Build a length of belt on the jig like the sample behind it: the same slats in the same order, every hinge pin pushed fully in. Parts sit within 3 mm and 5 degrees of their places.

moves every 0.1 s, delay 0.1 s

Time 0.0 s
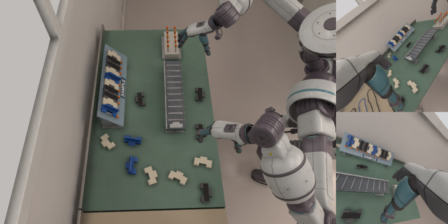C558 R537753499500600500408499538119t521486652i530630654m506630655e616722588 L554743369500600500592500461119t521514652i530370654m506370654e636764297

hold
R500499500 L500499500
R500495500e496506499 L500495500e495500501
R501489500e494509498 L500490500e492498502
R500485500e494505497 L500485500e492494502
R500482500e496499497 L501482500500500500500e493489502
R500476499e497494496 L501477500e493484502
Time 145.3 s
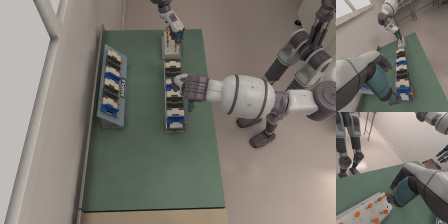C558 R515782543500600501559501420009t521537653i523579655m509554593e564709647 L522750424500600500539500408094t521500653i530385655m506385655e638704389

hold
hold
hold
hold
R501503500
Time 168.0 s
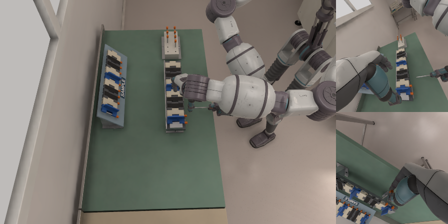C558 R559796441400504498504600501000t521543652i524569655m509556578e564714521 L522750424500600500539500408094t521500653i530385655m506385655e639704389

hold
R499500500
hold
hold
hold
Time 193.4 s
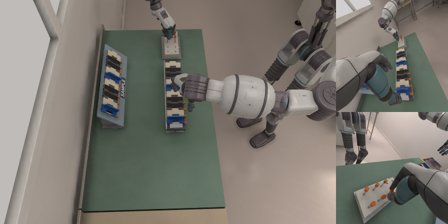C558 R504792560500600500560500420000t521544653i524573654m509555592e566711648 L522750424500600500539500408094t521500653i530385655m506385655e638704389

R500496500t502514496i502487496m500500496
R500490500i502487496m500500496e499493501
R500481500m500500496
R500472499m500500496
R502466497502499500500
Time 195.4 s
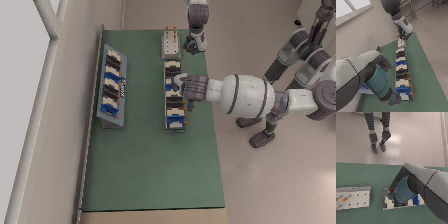C558 R531770513443577530567564464000t521546653i524572655m509555580e547697611 L522750424500600500539500408094t521500653i530385655m506385655e638704389

R524510461506489516500e492500447
R524515462505489516500e495504447
R523519464504490516500e498507447
R522524465503490516500
R522527466503489517500
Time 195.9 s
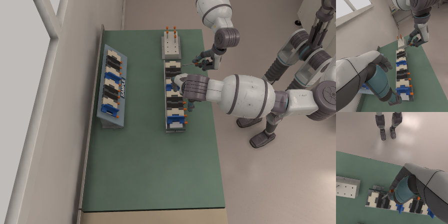C558 R542775492419554525551584482000t521546653i524572655m509555580e544697583 L522750424500600500539500408094t521500653i530385655m506385655e638704389

R522526466503489517500
R522526466503489517500
R521526466503490516500
R520527467503490516500
R518526469503490515500e517515448
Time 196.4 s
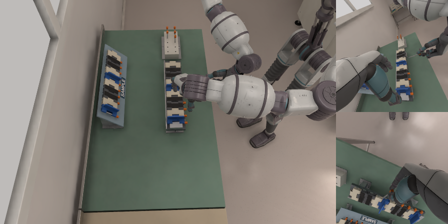C558 R553787474404526510525597495000t521546653i524572655m509555580e548706555 L522750424500600500539500408094t521500653i530385655m506385655e638704389

R513523474502491513500
R508518480502493510500
R503513488501496506500
R500508494500497503500
R499503498500499501500
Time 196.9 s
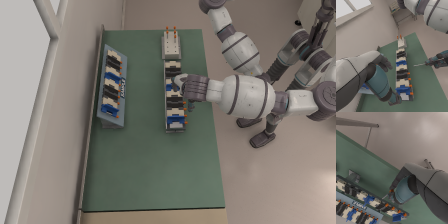C558 R559797461400504498504600500000t521546653i524572655m509555580e556713535 L522750424500600500539500408094t521500653i530385655m506385655e638704389

R499501500
hold
hold
hold
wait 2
R498500500
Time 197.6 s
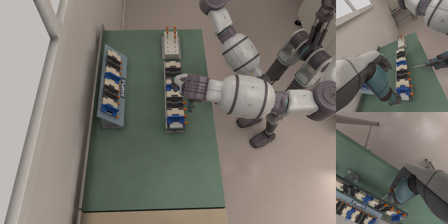C558 R558798460400503497503600500000t521546653i524572655m509555580e556713534 L522750424500600500539500408094t521500653i530385655m506385655e638704389

R494499500
R489499499
R485498498
R483498497
R484498498
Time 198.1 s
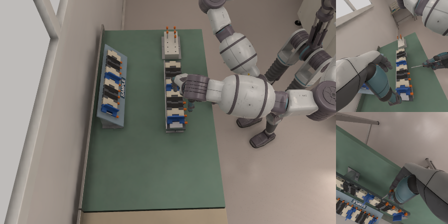C558 R553797460400503497503600500000t521546653i524572655m509555580e555712536 L522750424500600500539500408094t521500653i530385655m506385655e638704389

R487499499
R490500499
R491500500
R492500500
R493500500
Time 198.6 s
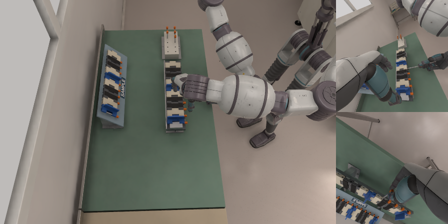C558 R547797459400503497503600500000t521546653i524572655m509555580e554711538 L522750424500600500539500408094t521500653i530385655m506385655e638704389

R496500500
R498500500
hold
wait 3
R497500500
R493500500e499506507
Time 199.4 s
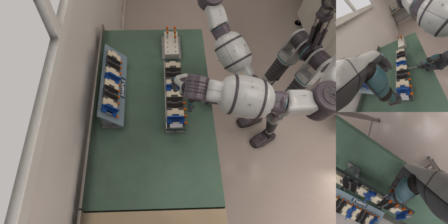C558 R546797459400503497503600500000t521546653i524572655m509555580e554711539 L522750424500600500539500408094t521500653i530385655m506385655e638704389

R486500500e498512513
R481501500e497509513
R477500500
R476499500
R479499499
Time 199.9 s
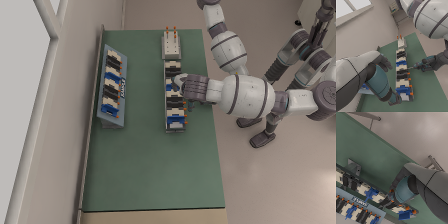C558 R538797459400503498503600500000t521546653i524572655m509555580e553713543 L522750424500600500539500408094t521500653i530385655m506385655e638704389

R483500499t502510497i501490497m500500499
R488500500t501503499i501497499
R492500500t500499500i500501500m500500501
R496500500m500500501
Rt500499500
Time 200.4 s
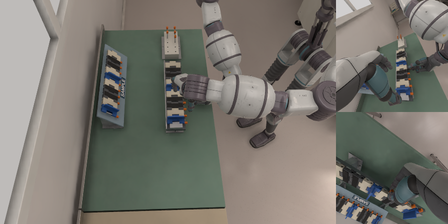C558 R530797459400503498503600500000t521545653i524573655m509555579e552712545 L522750424500600500539500408094t521500653i530385655m506385655e638704389

R503500500t500499500i500501500
R507500500t500497500i499503500
R510500500t500494500i499505500m500500502
R512499500i499505500m500501505
R513496500i500503500m500499505
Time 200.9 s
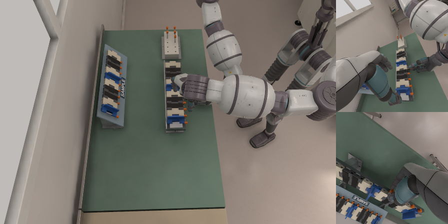C558 R532797459400503497503600500004t521541653i524577655m509555580e552713545 L522750424500600500539500408094t521500653i530385655m506385655e638704389

R512492499i500501500m500497506
R507488499t501499500i500499500m500498506
R503488500
R497493501
R492498500m499500503
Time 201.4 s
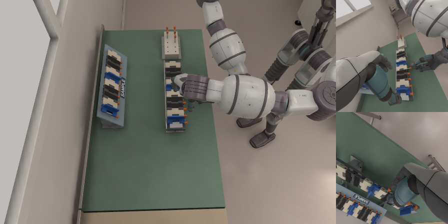C558 R537792458400503497503600500008t521537653i523579655m509553589e552711545 L522750424500600500539500408094t521500653i530385655m506385655e638704389

R488501500m499501503e499496501
R488502500
R490502500
R493502500500500499500
hold
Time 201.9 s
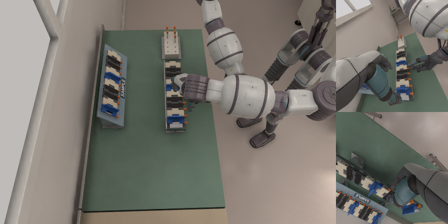C558 R532793459400503497503600500008t521537653i523579655m508554593e551710545 L522750424500600500539500408094t521500653i530385655m506385655e638704389

hold
Ri500501500
Ri500501500
hold
Ri500502501
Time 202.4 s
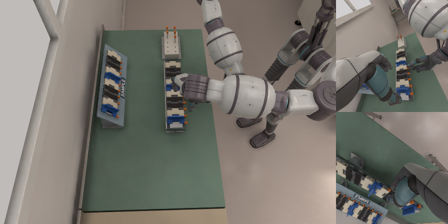C558 R532793458400505497505600500008t521537653i524578654m508554593e551710546 L522750424500600500539500408094t521500653i530385655m506385655e639704389

R497500500i499502501
R499500500i499502501
R502500501
R506500504499501499500
R509499508498502497500
R509497515497503494500i500499499
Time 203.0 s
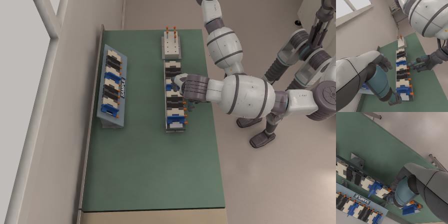C558 R533793459400505498505600500009t521537653i523580655m508554593e551710546 L522750424500600500539500408094t521500653i530385655m506385655e638704389

R505495523495505491500
R499494531494507488500
R494493536493508486500
R491492538492508485500e491491553
R490492539492509484500
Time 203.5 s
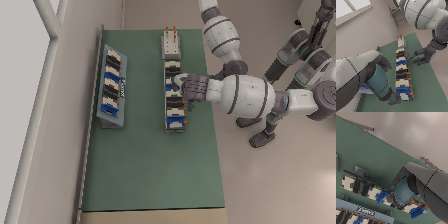C558 R534791472403522506522597490009t521537653i523578654m508554593e547709563 L522750424500600501539500408094t521500653i530385655m506385655e639704389

R490492539492509484500
R490493539492509484500
R490493539492508485500
R489492539492508485500
R490493539492509484500e507493554
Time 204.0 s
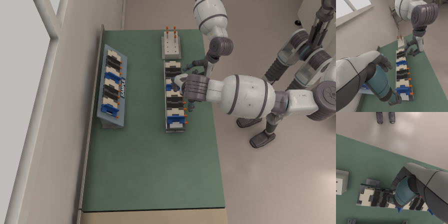C558 R530789490413547514543586474009t521537653i523578654m508554593e545706592 L522750424500600500539500408094t521500653i530385655m506385655e639704389

R489493539493509484500
R489493539493509484500
R489493540492508484500
R489493540492508484500
R489494541492509485500
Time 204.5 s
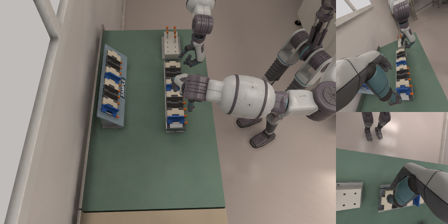C558 R526786511433572518559567455009t521537653i523578654m508554593e551703620 L522750424500600500539500408094t521500653i530385655m506385655e639704389

R489494540492509485500e518496541
R488494540492508484500e519495538
R488493540492508484500
R489494540493509484500
R490496541493509484500
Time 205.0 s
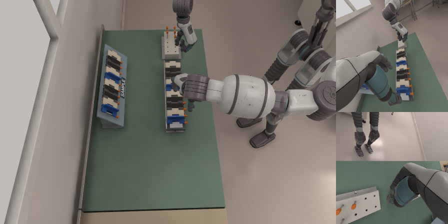C558 R521783533461591513567538436009t521537653i523578654m508554593e560702642 L522750424500600500539500408094t521500653i530385655m506385655e639704389

R488495540493508485500
R488495540492508485500
R490497537493508486500e513499518
R492500532494507488500
R493502524496505491500
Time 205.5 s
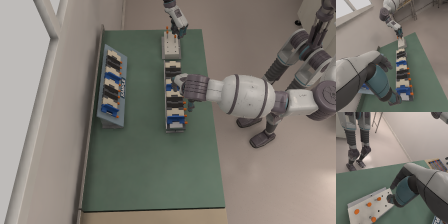C558 R517781554489599504563511423009t522537653i523578654m508554593e569703655 L522750424500600500539500408094t521500653i530385655m506385655e638704389

R496504516498503493500
R498503508499502496500
R499501503
hold
hold
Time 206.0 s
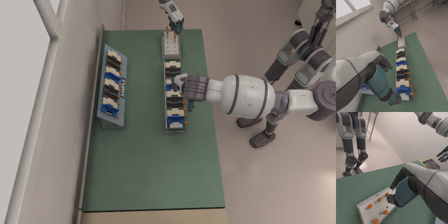C558 R515782561500600500559500419009t522537653i523578654m508554593e571704657 L522750424500600500539500408094t521500653i530385655m506385655e638704389

hold
R500501500
hold
hold
hold
R500503500
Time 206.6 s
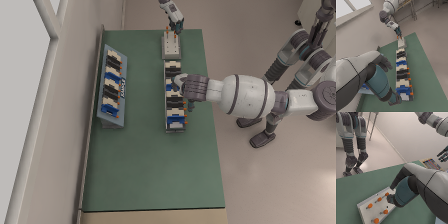C558 R515782561499600500559501419009t522537653i523578654m508554593e571704657 L522750424500600500539500408094t521500653i530385655m506385655e638704389

R500507500500499500500
R501513499
R501517498500499499500
R500519499
R500517499t500501500
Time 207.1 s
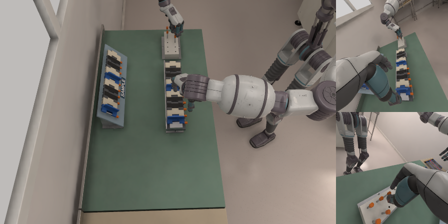C558 R515788561500600500560500420009t522537653i523578654m508554593e571706656 L522750424500600500539500408094t521500653i530385655m506385655e638704389

R500511500t500504500i500497500
R500506500
Rt500504500
Rt500503500i501497500
Rt500503500i501497500
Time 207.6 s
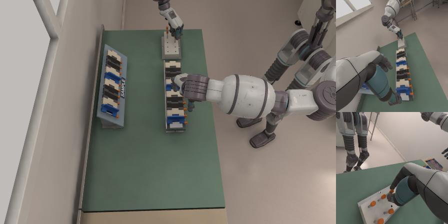C558 R515792561500600500560500420003t522541653i524576654m508554593e570708655 L522750424500600500539500408094t521500653i530385655m506385655e638704389

Rt499503500i500497500
Rt500503500i500497500
Rt500501500i500499500
Rt501506498i501493498m500500497
Rt501512496i502488496m500499496
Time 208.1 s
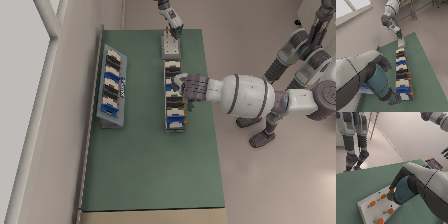C558 R515792561500600500560500420000t521544653i524573655m508554593e570708655 L522750424500600500539500408094t521500653i530385655m506385655e638704389

Rt501514495i502487495
R500496500t501514495i502486495m501500496
R500490500m501500496e500493502
R500481500t502513496m500500496e501490503
R500473500t503513496m500500496e501489504
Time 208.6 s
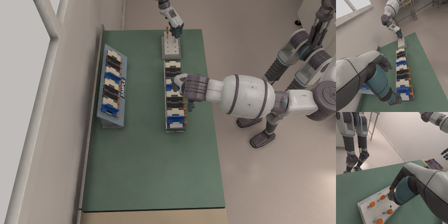C558 R515789561500600500560500420000t521545652i524572654m509554586e570707655 L522750424500600500539500408094t521500653i530385655m506385655e638704389

R502467497501499501500
R504468493502498502500m500500496
R507474484505496504500
R511482475508494507500i502487496m500501497
R517493467510491509500
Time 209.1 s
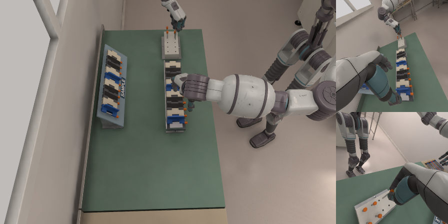C558 R517775557495600505563507423000t521545652i524572654m509554581e570702656 L522750424500600500539500408094t521500653i530385655m506385655e638704389

R519497462512490511500e482493475
R520500460512489512500m500501499e479492470
R520500460512489512500e478492466
R521503462511490512500e478496464
R520501462511490512500e479495462
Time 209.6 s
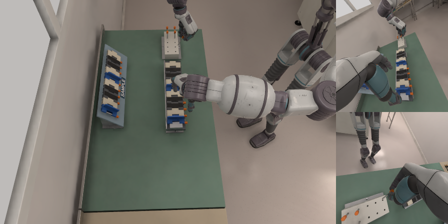C558 R526774538473594522572535440000t521545652i524572655m509556579e560698643 L522751424500600501539500408094t521500653i530385655m506385655e638704389

R520500462510490513500
R521501462509489514500
R521502462509489514500
R521503463508489514500e483495451
R521503463508490515500
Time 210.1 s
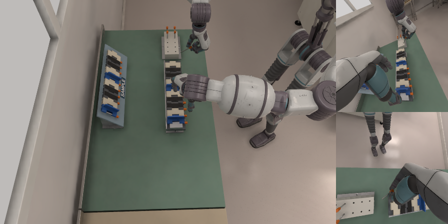C558 R536774519446579530569562462000t521545652i524572655m509556579e550697621 L522750424500600500539500408094t521500653i530385655m506385655e638704389

R520505464507490515500
R520510465506490515500
R519514467505489516500
R519518468505489516500
R519520469504490516500e498508447
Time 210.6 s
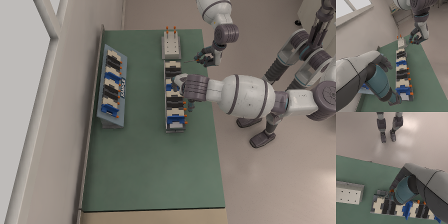C558 R545778501421556525553583481000t521545652i524572655m509556579e545697594 L522750424500600500539500408094t521500653i530385655m506385655e638704389

R518522469503490517500e500509447
R517523469502489517500
R518524469503489517500
R517523470503489517500
R516523471503489516500
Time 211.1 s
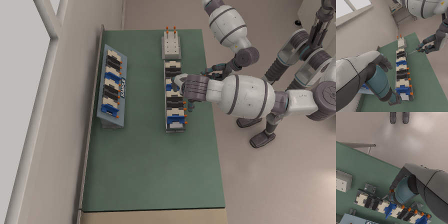C558 R553788484405528512528596494000t521545652i524572655m509556579e545703566 L522750424500600500539500408094t521500653i530385655m506385655e638704389

R514522472503490515500
R511520476502492513500
R506517482502494510500
R501512490501496506500
R499507495501497503500
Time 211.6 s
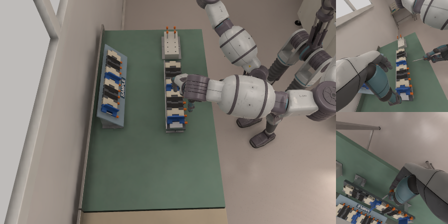C558 R558797471400505498505600501000t521545652i524572655m509556579e552711544 L522750424500600500539500408094t521500653i530385655m506385655e638704389

hold
hold
hold
hold
hold
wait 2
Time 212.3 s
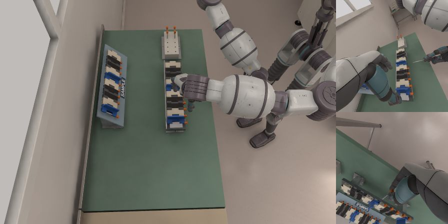C558 R558798470400504496504600501000t521545652i524572655m509556579e553712542 L522750424500600500539500408094t521500653i530385655m506385655e638704389

R497500499
R494500499e500496499
R489498498499501500500
R485497497499502499500
R483498497t504513496
R483498498500501499500
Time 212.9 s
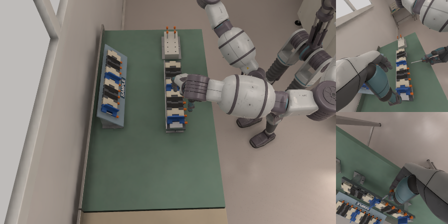C558 R554797469400504498504600500000t521545652i524572655m509556579e552710542 L522750424500600500539500408094t521500653i530385655m506385655e638704389

R486498498
R489499499
R491500499
R491500500e499506508
R493500500e499511510
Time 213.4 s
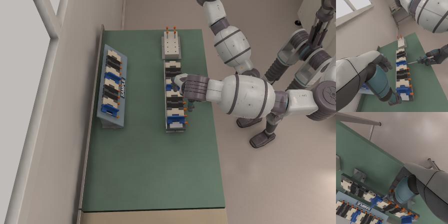C558 R547797469400505499505600500000t522545653i524571655m509556579e551709545 L522750424500600500539500408094t521500653i530385655m506385655e638704389

R496501501e499512509
R499500500e500507504
hold
hold
hold
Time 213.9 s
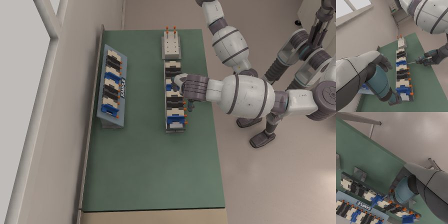C558 R545796468400505499505600500000t522545653i524571654m509556579e551713548 L522750424500600500539500408094t521500653i530385655m506385655e638704389

hold
hold
R496500500
R493500500
R487500500
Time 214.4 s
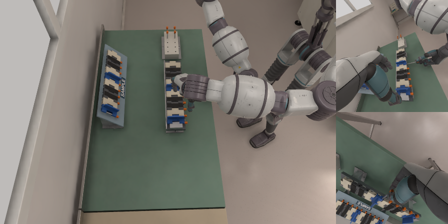C558 R545797468400505499505600500000t522545653i524571654m509556579e551713548 L522750424500600500539500408094t521500653i530385655m506385655e638704389

R481500500
R476500500
R476500500
R479500499500500500500
R483499499t502510497i502490496
